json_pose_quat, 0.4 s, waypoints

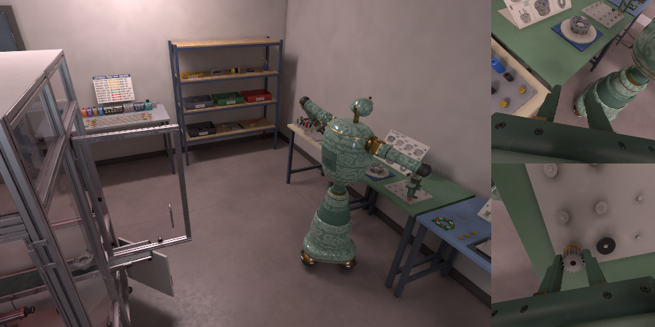R 348 -382 901, 0 0 -100, 100 -3 0, 32. L 184 463 1079, 38 -66 -65, -86 -51 0, 40. Base. Camera -1528 -1557 2198, 35 80 -49, 92 -40 0
{"right": {"position": [0.348, -0.382, 0.901], "rotation": [0.002, -0.716, -0.698, 0.001], "gripper": 0.032}, "left": {"position": [0.184, 0.463, 1.079], "rotation": [0.210, 0.787, -0.451, 0.364], "gripper": 0.040}, "base": [0.000, 0.000, 0.000]}

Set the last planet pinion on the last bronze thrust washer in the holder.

{"right": {"position": [0.346, -0.384, 0.893], "rotation": [0.001, -0.716, -0.698, 0.001], "gripper": 0.028}, "left": {"position": [0.184, 0.463, 1.078]}}
